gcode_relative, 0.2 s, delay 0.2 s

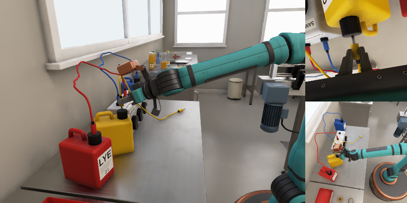R 707 281 224, 90 13 -42, -14 99 0, 16. Camera 180 866 497, 52 -79 -34, -84 -54 -2

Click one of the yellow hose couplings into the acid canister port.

G91 G1 X1.3 Y-0.3 Z-3.1 A0.1 B0.6 C0.0 S0.0
